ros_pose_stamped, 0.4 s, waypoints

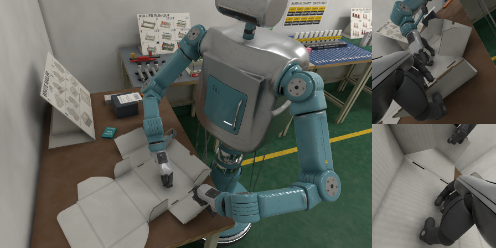R 427 18 -2, 1 1 -100, 31 95 1, 17, tips 17 25 106, 17 69 107, 6 44 75. L 413 213 55, 1 -17 -98, -6 98 -17, 15, tips 17 -26 105, 17 -69 108, 6 -43 74. Base. Camera 789 501 766, -53 -58 -62, -77 64 7
right_pose: {position: {x: 0.4273, y: 0.0183, z: -0.0018}, orientation: {x: 0.159, y: 0.987, z: 0.005, w: 0.003}}
right_gripper: {position: 0.0167}
right_thumb: {thumb_x: 0.0169, thumb_y: 0.0247, thumb_z: 0.1061}
right_index: {index_x: 0.0170, index_y: 0.0692, index_z: 0.1071}
right_middle: {middle_x: 0.0063, middle_y: 0.0436, middle_z: 0.0746}
left_pose: {position: {x: 0.4135, y: 0.2126, z: 0.0551}, orientation: {x: -0.032, y: 0.996, z: -0.087, w: 0.001}}
left_gripper: {position: 0.0154}
left_thumb: {thumb_x: 0.0168, thumb_y: -0.0260, thumb_z: 0.1051}
left_index: {index_x: 0.0169, index_y: -0.0694, index_z: 0.1078}
left_middle: {middle_x: 0.0063, middle_y: -0.0435, middle_z: 0.0743}
base: {forward: 0.0000, left: 0.0000, turn_left: 0.000}

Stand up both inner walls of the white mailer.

right_pose: {position: {x: 0.4263, y: 0.0171, z: -0.0080}, orientation: {x: 0.160, y: 0.987, z: 0.001, w: 0.001}}
right_gripper: {position: 0.0202}
right_thumb: {thumb_x: 0.0178, thumb_y: 0.0244, thumb_z: 0.1066}
right_index: {index_x: 0.0161, index_y: 0.0735, index_z: 0.1096}
right_middle: {middle_x: 0.0063, middle_y: 0.0435, middle_z: 0.0752}
left_pose: {position: {x: 0.4133, y: 0.2101, z: 0.0388}, orientation: {x: -0.033, y: 0.996, z: -0.088, w: 0.001}}
left_thumb: {thumb_x: 0.0172, thumb_y: -0.0264, thumb_z: 0.1064}
left_index: {index_x: 0.0169, index_y: -0.0693, index_z: 0.1077}
left_middle: {middle_x: 0.0063, middle_y: -0.0435, middle_z: 0.0748}
base: {forward: -0.0001, left: 0.0001, turn_left: 0.000}
